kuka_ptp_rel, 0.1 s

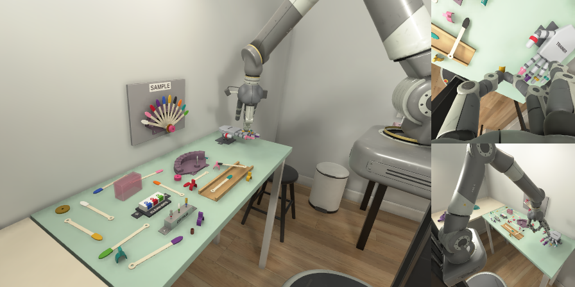R joints -20 28 -22 110 -3 48 29, 582 -3 139, 6 -6 -100, 66 -75 9, 0, tips 0 -10 175, 30 100 175, 0 9 177, -30 100 175. Torso joints 756. Camera 63 788 423, 61 -70 -37, -74 -67 6

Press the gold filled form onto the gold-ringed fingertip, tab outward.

PTP_REL {A1 1.99, A2 1.67, A3 -1.68, A4 -2.18, A5 1.07, A6 2.04, A7 2.20}
GRIP(0.2)
